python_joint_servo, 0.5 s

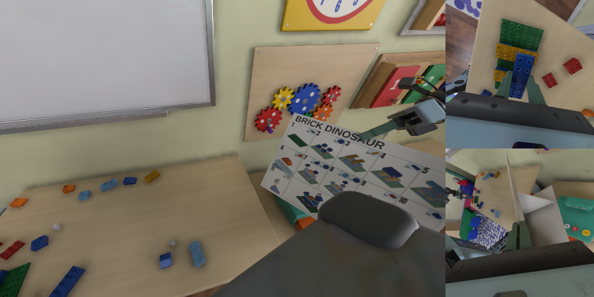R joints 145 117 -90 101 -54 98 -15, 287 -554 320, 43 59 -68, 32 -81 -50, 3. L joints 118 62 -114 71 -81 71 96, 533 519 79, 0 0 -100, 100 -4 0, 30. Torso joints 426. Base. Camera 176 -41 565, 67 -36 -65, -47 -88 0
right.servo_j([2.523, 2.040, -1.569, 1.760, -0.950, 1.707, -0.257])
right.gripper.move(0.003)
left.servo_j([2.066, 1.074, -1.986, 1.246, -1.418, 1.246, 1.668])
left.gripper.move(0.030)
torso.move(0.426)
base.move(0.000, 0.000, 0.000)

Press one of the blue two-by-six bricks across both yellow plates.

right.servo_j([2.523, 2.038, -1.569, 1.758, -0.947, 1.708, -0.253])
right.gripper.move(0.000)
left.servo_j([2.059, 1.069, -1.986, 1.237, -1.415, 1.242, 1.664])
left.gripper.move(0.000)
base.move(0.001, 0.001, 0.000)
